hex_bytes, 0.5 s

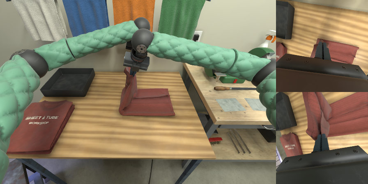R -29 364 552, -23 91 34, 97 24 1, 2. L -32 364 739, -23 91 34, 97 24 1, 2. Base. Head 0 41. Camera 1434, 0 66 75, 100 0 0

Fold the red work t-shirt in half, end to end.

77BB3092D8E681A850FDC778B2F9258E27F6860FFF800800800800800
